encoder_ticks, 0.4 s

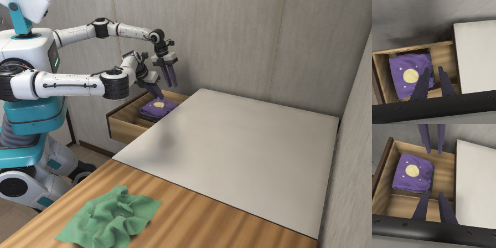R joints 87 15 -92 93 -118 65 38, 552 67 848, 45 31 -84, 69 -72 11, 25. L joints 96 28 -101 65 -86 71 81, 651 187 850, 25 -9 -96, 67 -70 24, 25. Torso joints 270. Base. Camera 348 -1150 1417, 23 83 -51, 96 -27 -1
3037,2218,1007,3104,709,2785,2485,25,3142,2366,903,2784,1065,2851,2974,25,270,0,0,2048

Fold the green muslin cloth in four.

3036,2220,1007,3106,709,2784,2485,25,3141,2363,902,2783,1065,2851,2976,25,270,3,0,1977
